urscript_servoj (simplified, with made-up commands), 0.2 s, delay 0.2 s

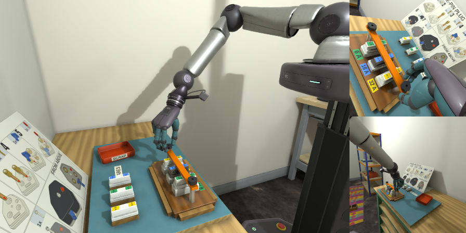R joints 55 80 50 96 -56 16 -36, 540 -43 869, -2 -1 -100, 68 73 -2, 33, tips 15 23 124, 23 71 126, 6 71 125, -10 40 66, -22 39 60. Torso joints 829. Camera 567 554 1180, -8 -94 -33, -100 9 -1
servoj([0.9659, 1.3986, 0.8756, 1.6810, -0.9738, 0.2834, -0.6199])
rq_move(168)
set_thumb([0.015, 0.023, 0.124])
set_index([0.023, 0.071, 0.126])
set_middle([0.006, 0.071, 0.125])
set_ring([-0.010, 0.040, 0.066])
set_little([-0.022, 0.039, 0.060])
set_torso([0.829])

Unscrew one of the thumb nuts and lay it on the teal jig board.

servoj([0.3606, 1.0481, 0.1930, 1.8930, -0.2499, -0.3897, -0.1799])
set_thumb([0.014, 0.023, 0.124])
set_little([-0.021, 0.039, 0.060])
set_torso([0.827])
